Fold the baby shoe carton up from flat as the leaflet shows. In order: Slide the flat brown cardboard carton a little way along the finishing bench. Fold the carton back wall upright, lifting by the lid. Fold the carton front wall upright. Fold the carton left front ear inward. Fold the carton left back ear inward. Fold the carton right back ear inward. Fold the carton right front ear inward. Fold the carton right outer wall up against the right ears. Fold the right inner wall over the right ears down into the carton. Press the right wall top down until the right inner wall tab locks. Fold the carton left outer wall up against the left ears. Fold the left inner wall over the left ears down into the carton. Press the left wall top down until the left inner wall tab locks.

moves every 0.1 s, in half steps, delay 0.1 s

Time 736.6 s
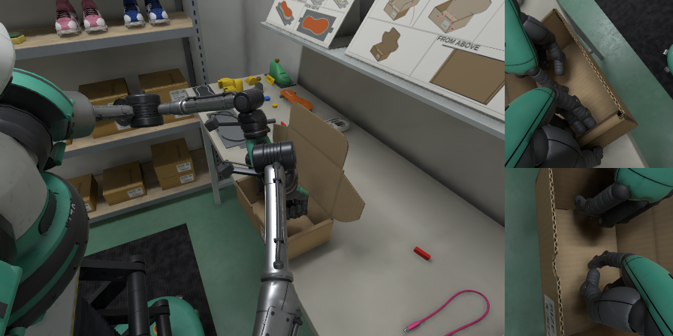C540 R514623343504591459529538588000t533578595i529612620m505540564r490538559l478538554e497587259 L499622382490597521459476588020t515463623i521428625m504427625r487428621l472429610e421588422

Ri501504499 L503502499498500499500i500516496r500504499l500501500
L502502501495500497500
Ri501503499 L501500503493500496500
Ri500502499 L499500502491500496500t503474488i499515496m500506498l500502500e487496509
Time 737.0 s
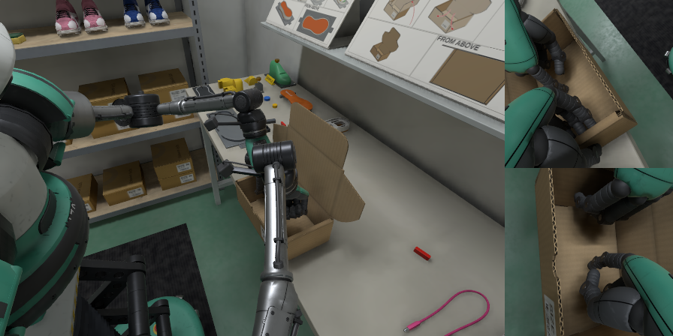C540 R514623343504591459529538588000t533578595i529612621m505540564r490538559l478538554e497587259 L499623382491598519458479588015t515460622i521431625m504430624r487431621l472430610e419589423

L500500500489500495500i499515496m500506498r500502500
Ri501502499 L502500501489500495500i499515496
L500498500489502495500t502480491m500505499r500502500
Ri502503499 L502498501489502495500i500513496m500504499r500502500l500502499
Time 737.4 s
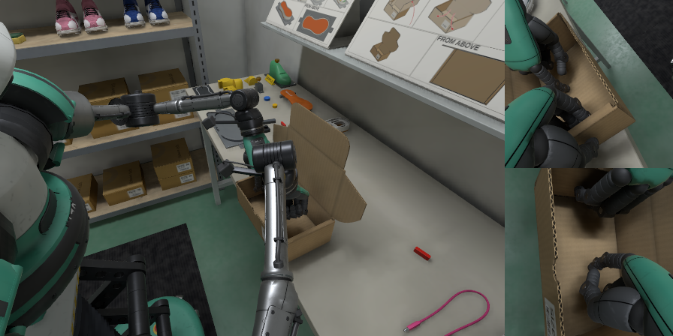C540 R514623343504591459529538588000t533578595i528610621m505540564r490538559l478538554e497587259 L498623383495599511458488590005t515454621i521434625m504434624r487433621l472432610e416589424

L502498501491500496500
Ri502503499 Lt502481491i500515495m500505498r500502500l500502500
Ri503503499 Lm500506498r501503500
hold
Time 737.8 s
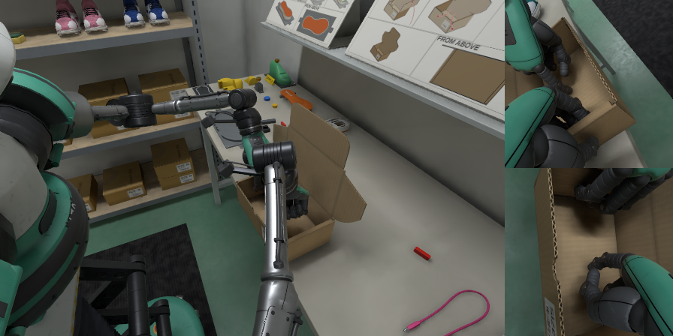C540 R514623343504591459529538588000t533578595i528610621m505540564r490538559l478538554e497587259 L498623383496600508457491590004t515454621i521434625m504434624r488434621l472434609e415590425

Ri503502500
R499512497 Li499515495r500503499
R499500497
R499482497i503504498
R496444498495504502500 L504500500
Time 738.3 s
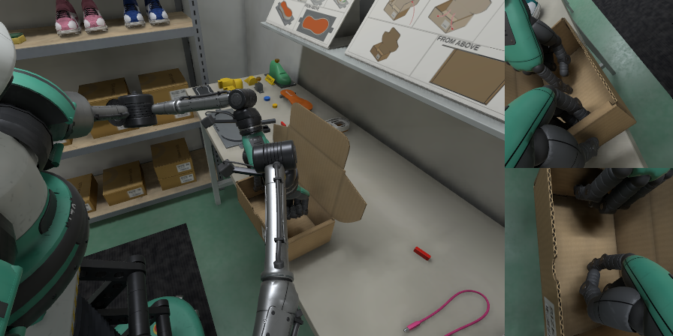C540 R514622342504591458529540587000t533578595i530612621m505540564r490538559l478538554e497586260 L499622383496600508457491590004t515454621i521435625m504434624r488435621l472434609e415589425

R494412499498510499500i499500500 L507502504500502500500
R489416499510514494500i498497501 L513502506500504500500
R482440500520516487500 L518502509500504500500
R476464504526516484500 L522504509500504500500
